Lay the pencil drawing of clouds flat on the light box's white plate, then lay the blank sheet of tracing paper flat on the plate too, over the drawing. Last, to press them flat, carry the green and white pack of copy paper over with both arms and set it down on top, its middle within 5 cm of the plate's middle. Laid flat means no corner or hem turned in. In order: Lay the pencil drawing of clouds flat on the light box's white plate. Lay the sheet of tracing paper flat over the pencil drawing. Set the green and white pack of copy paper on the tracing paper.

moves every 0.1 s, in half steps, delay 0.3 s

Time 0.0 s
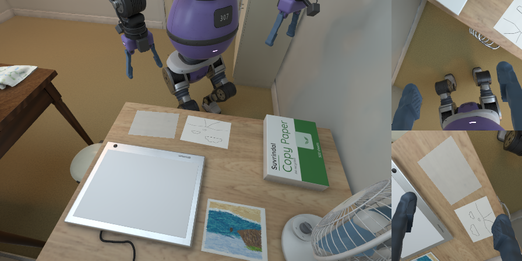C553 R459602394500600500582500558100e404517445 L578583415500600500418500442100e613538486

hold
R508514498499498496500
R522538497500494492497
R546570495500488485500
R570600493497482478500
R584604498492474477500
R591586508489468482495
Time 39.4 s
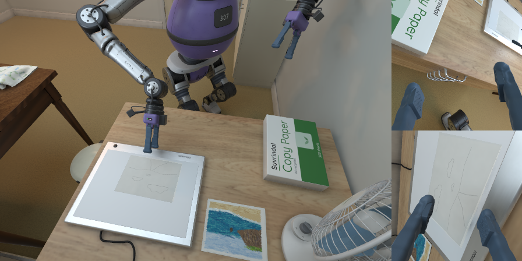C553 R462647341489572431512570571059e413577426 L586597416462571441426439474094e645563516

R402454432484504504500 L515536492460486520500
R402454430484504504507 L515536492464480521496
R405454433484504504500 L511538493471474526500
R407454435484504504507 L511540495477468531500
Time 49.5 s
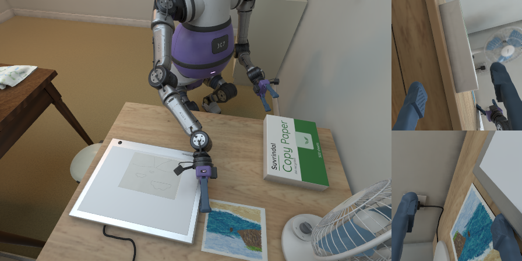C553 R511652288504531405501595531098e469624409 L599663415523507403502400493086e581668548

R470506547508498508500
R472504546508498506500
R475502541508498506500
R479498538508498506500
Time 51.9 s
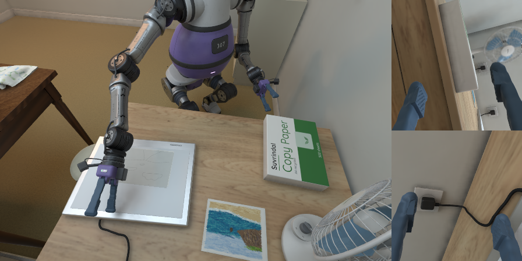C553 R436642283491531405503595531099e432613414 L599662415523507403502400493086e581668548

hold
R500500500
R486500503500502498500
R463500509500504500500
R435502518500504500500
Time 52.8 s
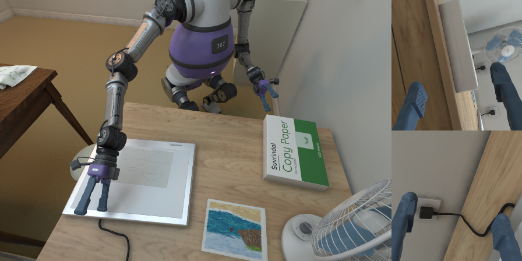C553 R427642284488531406504595531099e428612415 L599662415523507403502400493086e581668548

R390504532500508500500
R407510525500508500500
R438522517
R467534508
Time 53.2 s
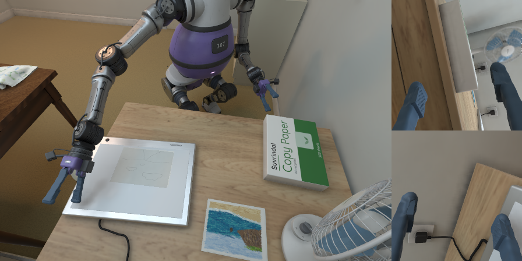C553 R403643291483531406505595530099e418608421 L599662415523507403502400493086e581668548

R488542503
R504538499500502500500
R512528499
R519516503
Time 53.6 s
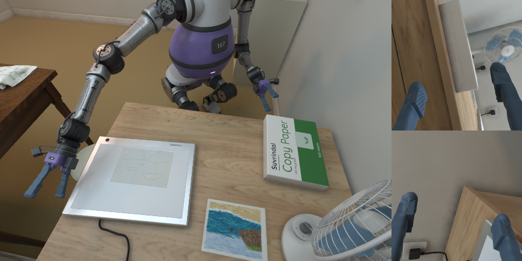C553 R388647296480531407507595530099e417608422 L599662415523507403502400493086e581668548

R525506508502500500500
R534504514505500497500
R545504522507502496500
R553502530507502494500
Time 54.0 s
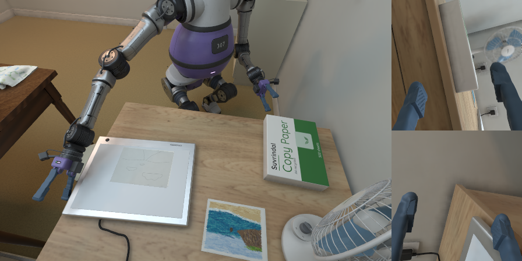C553 R390653296479530407506595530098e420614422 L599662415523507403502400493086e581668548

R553502532508500492500
R547498530508500490500
R531492525506500490500
R523476517
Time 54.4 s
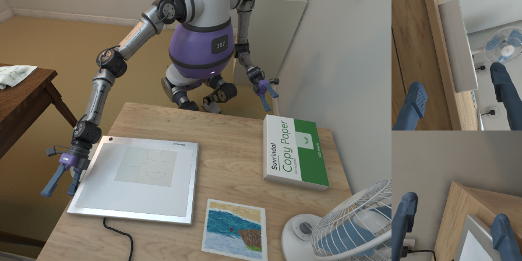C553 R394654300475534409505594533098e414616428 L599662415523507403502400493086e581668548

R518450506502498491500
R537440491500496494500
R568456477501494496500
R592486463501494498500
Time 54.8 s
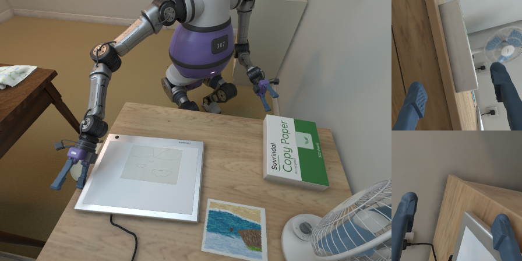C553 R399653305475537411507593537099e408612432 L599662415523507403502400493086e581668548

R608494454498492499500
R614494453496490501500
R614496453498490500500
R614496453498490500500
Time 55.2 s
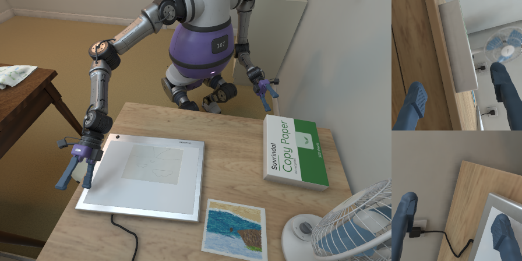C553 R412644301479538410508592537099e411610429 L599662415523507403502400493086e581668548

R614496453496490501500
R613498455496490499500
R607498457498490499500
R588498466498492500500
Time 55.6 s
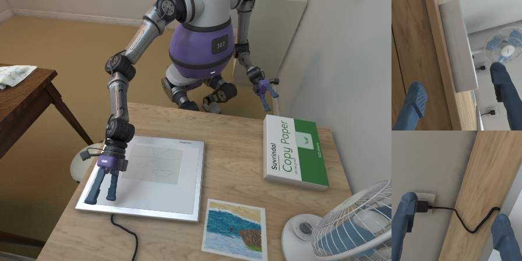C553 R437643290486537408505593536099e427619419 L599662415523507403502400493086e581668548

R562498476
R534500487498498500500
R513498495
hold
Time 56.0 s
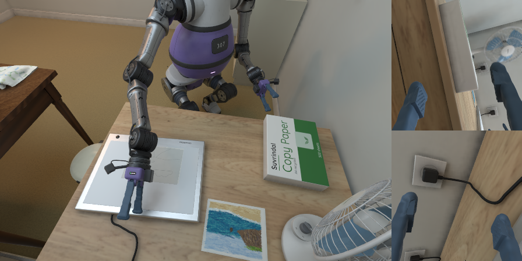C553 R460642281493535407503594535099e446619411 L599663415523507403502400493086e581668548

R500500500
hold
R490504500
R471506499
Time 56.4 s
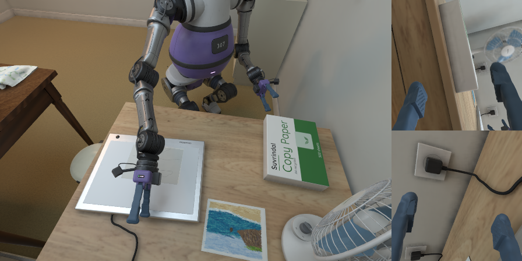C553 R465642279493534406502594534099e451619409 L599662415523507403502400493086e581668548

R448510499500502500500
R430514499500504500500
R429522497
R451526496500502500500
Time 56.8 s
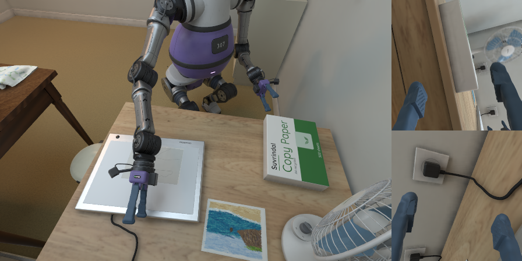C553 R460643279493534406502594534099e450618409 L599662415523507403502400493086e581668548

R476528496
R493530496502500500500
R500526502506500499500
R507518513514500499500
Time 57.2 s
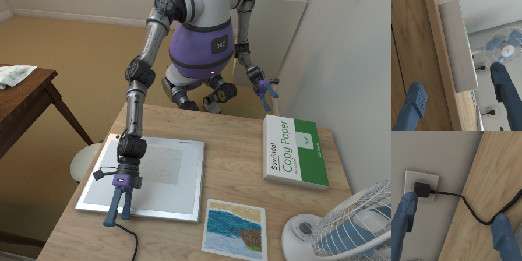C553 R448648278491534406503594534099e448617409 L599662415523507403502400493086e581668548

R513516526518500500500
R518518539520498499503
R522520546520496499500
R524520548518494500500
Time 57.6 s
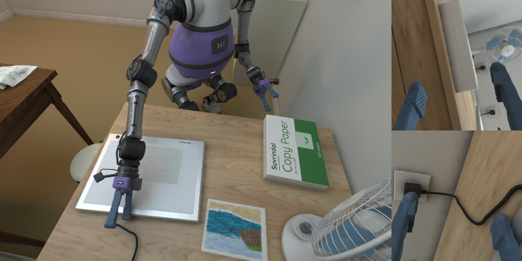C553 R448651279492539408504592539097e450616408 L599662415523507403502400493086e581668548

R531520548514494499500
R534518545510492500500
R539518542508492500500
R543518539508492500500
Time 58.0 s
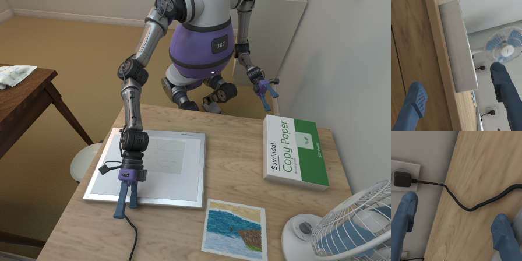C553 R452652287494548413503588548098e439619413 L599662415523507403502400493086e581668548

R547518538506490499500
R547516538506490499500
R547518538506490499500
R547518538506492499500
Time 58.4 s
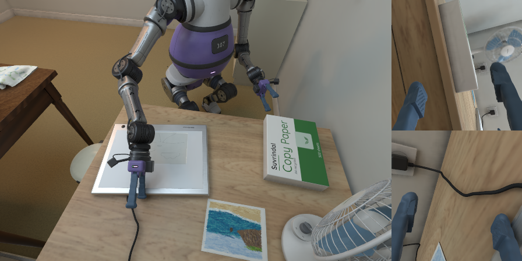C553 R459652294499550414499586550098e432620417 L599662415523507403502400493086e581668548

R539518533505494497500
R529518526505496497500
R519518518
hold
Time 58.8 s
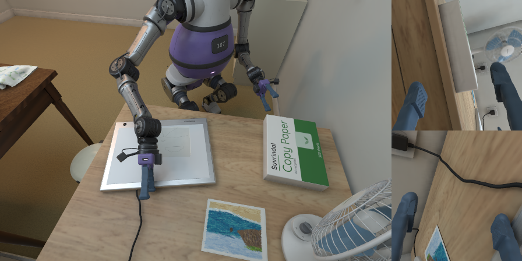C553 R467652300504551414496586550098e429621419 L599662415523507403502400493086e581668548

R511518512507500496500
R511518512507500496500
hold
R513514509
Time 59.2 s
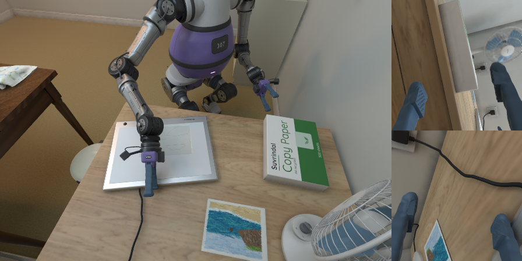C553 R468652302506550414494586550098e428621420 L599662415523507403502400493086e581668548

R513508503
R519494495505500497495
R526472487
R539452484501500498482
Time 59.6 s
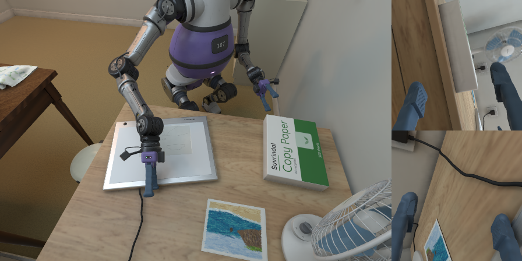C553 R469652301506551414494586551099e428621420 L599662415523507403502400493086e581668548

R560452493502498500500
R583468502500494500488
R603486509500488500500
R614500513500484500489
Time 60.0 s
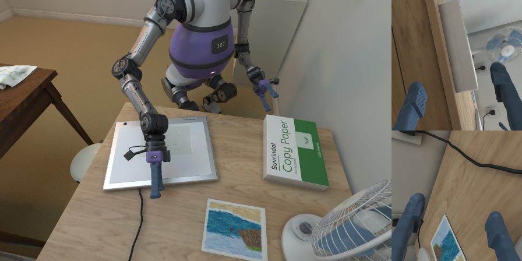C553 R476646299508553415495585553082e432620417 L599662415523507403502400493086e581668548

R617504514498482500500
R619506515500482498489 L500500500500502500500
R619506515500484498500 L502500500500506500500
R619506515498484500489 L506500500500514500500
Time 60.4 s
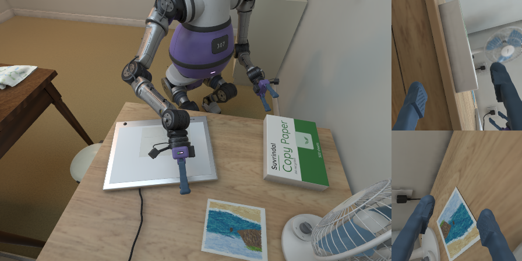C553 R499643301515553417490585552059e443621413 L599662415523507403502400493086e581668548

R617506516498482500500 L510500500500522500500
R617506516500482500488 L512500499500528500500
R617506516500482498500 L513500501500530500500
R619506515500482498489 L515500500500532500500
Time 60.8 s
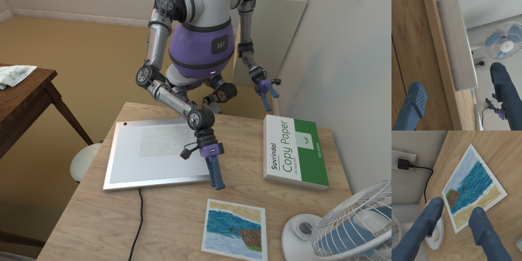C553 R525644304526552419484585550036e457623410 L600662415516507401501400493086e588667549

R617506516500482500500 L515498500500532500500
R615506515500484500494 L515500502500530500500
R609506514500484500500 L513500503500526500500
R588504513498486500495 L511500501500520500500
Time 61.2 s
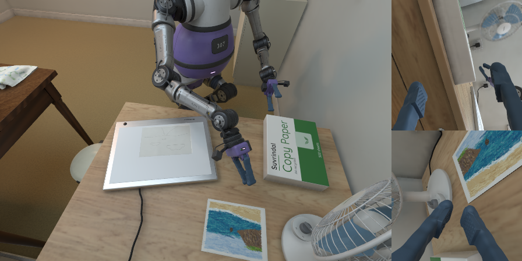C553 R551646308537552423478585547013e474622409 L603662415493507400499400493086e613659550

R560502510498492500500 L506500500500514500500
R532502504500496500500
R513500501
hold
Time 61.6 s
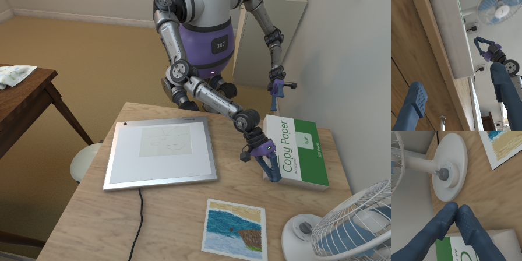C553 R573647311545552427472586543000e493617410 L605662415476507403498400494086e630647547

hold
R502494500497500497535
R505488497492500494540
R509484494488500493540 L500500500
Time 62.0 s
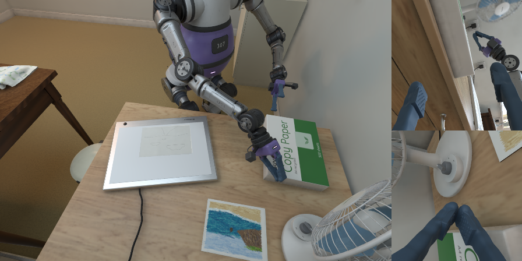C553 R576647311546552428472586543000e498614411 L605662415475507403498400493086e632645547

R511478493485500491540
R513476493483500490540
R510476491483500490540
R508488492487500491519
